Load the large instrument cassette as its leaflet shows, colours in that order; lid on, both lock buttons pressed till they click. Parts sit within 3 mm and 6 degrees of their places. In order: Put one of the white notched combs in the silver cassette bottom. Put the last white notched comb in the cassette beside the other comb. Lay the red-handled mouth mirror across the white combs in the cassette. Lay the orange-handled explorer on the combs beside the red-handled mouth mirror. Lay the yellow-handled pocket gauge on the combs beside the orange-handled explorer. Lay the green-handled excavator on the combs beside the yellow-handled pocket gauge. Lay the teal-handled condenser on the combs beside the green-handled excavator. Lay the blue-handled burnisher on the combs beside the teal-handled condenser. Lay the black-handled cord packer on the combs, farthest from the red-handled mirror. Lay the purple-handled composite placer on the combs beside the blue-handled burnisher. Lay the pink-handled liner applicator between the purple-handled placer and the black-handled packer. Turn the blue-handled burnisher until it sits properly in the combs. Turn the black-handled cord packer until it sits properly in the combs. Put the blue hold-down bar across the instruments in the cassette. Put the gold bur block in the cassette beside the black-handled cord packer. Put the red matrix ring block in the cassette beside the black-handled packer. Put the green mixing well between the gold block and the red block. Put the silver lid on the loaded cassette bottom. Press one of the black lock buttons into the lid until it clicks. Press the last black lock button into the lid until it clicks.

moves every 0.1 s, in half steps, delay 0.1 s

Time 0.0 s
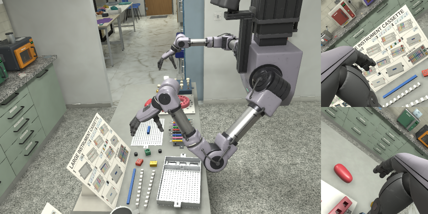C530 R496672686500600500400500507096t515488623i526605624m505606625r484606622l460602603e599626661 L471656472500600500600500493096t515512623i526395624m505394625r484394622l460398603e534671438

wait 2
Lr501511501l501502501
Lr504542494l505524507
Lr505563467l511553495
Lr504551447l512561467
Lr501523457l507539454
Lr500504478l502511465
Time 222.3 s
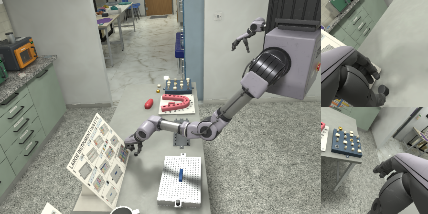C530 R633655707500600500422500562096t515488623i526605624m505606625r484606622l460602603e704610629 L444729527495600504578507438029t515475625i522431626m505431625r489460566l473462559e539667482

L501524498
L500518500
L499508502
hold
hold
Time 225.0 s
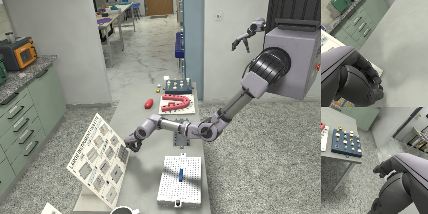C530 R633655707500600500422500562096t515488623i526605624m505606625r484606622l460602603e704609629 L444724527494600504578507438010t515467624i521442626m505440625r488459557l473461552e540668480

L601472474501512498500
L610492470501514498500
L617504470501514498500
L617504469501514498500
L617504469501514498500
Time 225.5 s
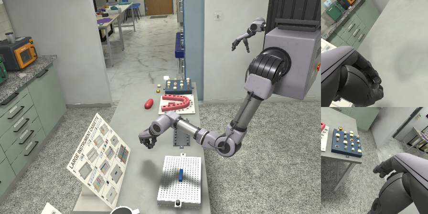C530 R633655707500600500422500562096t515488623i526605624m505606625r484606622l460602603e704609629 L468717521495600504571507430010t515467624i521442626m505440625r488458556l472461551e558677462

L617504469501516498500
L612504471501516498500
L610504472501514498500
L589504478501510498500
L564504485501508498500
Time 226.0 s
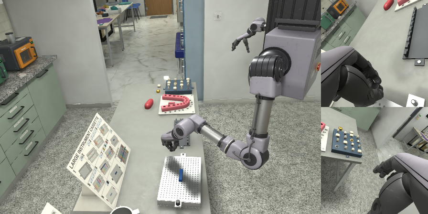C530 R633655707500600500422500562096t515488623i526605624m505606625r484606622l460602603e704610629 L498717513495600504562507422010t515467624i521443626m505440625r488458556l472461551e580679445

L533502490
hold
L500500500
hold
hold
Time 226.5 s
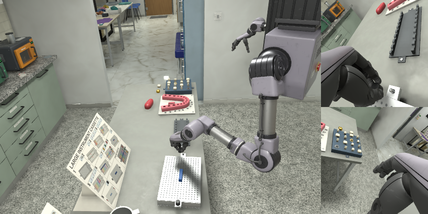C530 R633655707500600500422500562096t515488623i526605624m505606625r484606622l460602603e704610629 L506717511496600505560506420010t515467624i521443626m505440625r488458556l472461551e587678441

hold
L511508506
L522514509
L524520510
L515520507
L505520504
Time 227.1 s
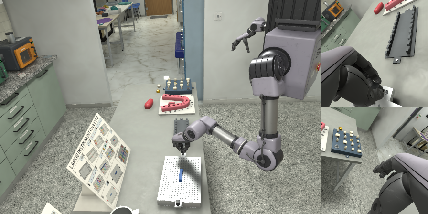C530 R633655707500600500422500562096t515488623i526605624m505606625r484606622l460602603e704609629 L510720512496600505560506420010t515467624i521443626m505440625r488458556l472461551e591679444

L501518503
L500512500
L500504500
hold
hold
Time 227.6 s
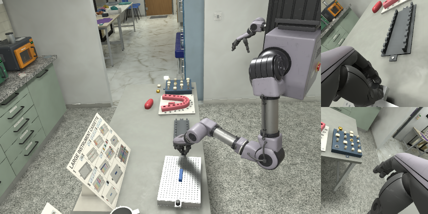C530 R633655707500600500422500562096t515488623i526605624m505606625r484606622l460602603e704609629 L510724513496600505560506420010t515467624i521443626m505440625r488458556l472461551e593679446

L500506500
L500512500
L500516500
L502520501
hold
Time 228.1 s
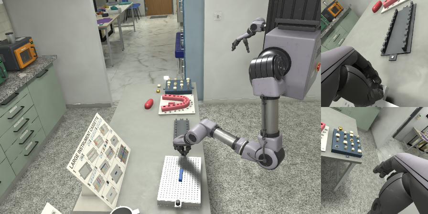C530 R633655707500600500422500562096t515488623i526605624m505606625r484606622l460602603e704609629 L510725513496600505560507420010t515467624i521443625m505440625r488458556l472461551e593679446

hold
hold
L500506500
L500500500
L500496500
L498492499
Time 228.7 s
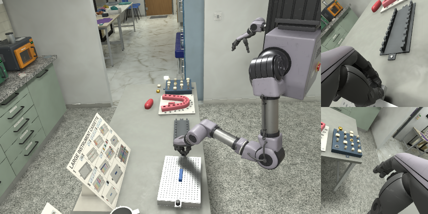C530 R633655707500600500422500562096t515488623i526605624m505606625r484606622l460602603e704610629 L511725513496600505560506420007t517465624i521446624m505440625r488458556l472461551e593679446

Lt501477491i499510496m500512495r500499499l500499500
Lt501476490
Lt502473488i499513494m500514493
Lt502470486i499515493m500516492
Lt501477491i499511495m500512494
Lt500492498i500503499m500504499
L498498499t500501500i500499500m500499500
hold
L500502500t500500499i500499500m500499500
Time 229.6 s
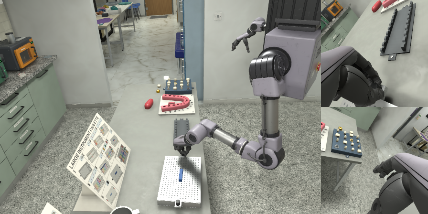C530 R633655707500600500422500562096t515488623i526605624m505606625r484606622l460602603e704609629 L510725513496600505560506420011t516467624i521444625m505439626r488457555l472460551e593679446

Li500499500m500499500
L501500498t500502500i500497500m500497500
L501488498t500506500i501490500m500493500r500501503l500501502
L501472498t499508500i501487500m500493500r500503506l501502505
L504452499499500497500t499505500i501490500m500496500r500503507l501503506
